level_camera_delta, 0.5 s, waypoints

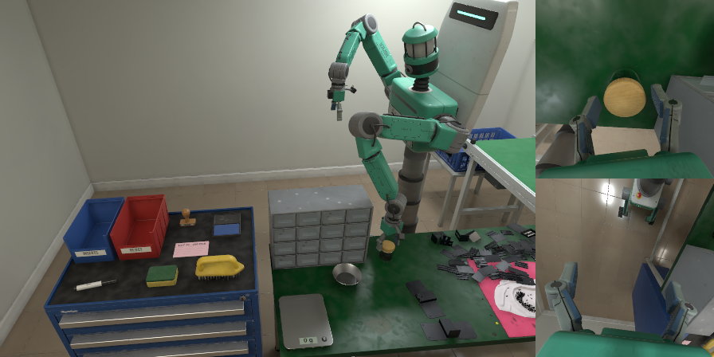R 311 690 1661, 0 100 0, 7 0 -100, 116. L 472 1074 1146, 0 100 0, -93 0 -36, 76. Base. Camera 1145, -2 53 85, 100 4 0

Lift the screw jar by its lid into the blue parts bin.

R500500501 L500500500500500500461 B500500500
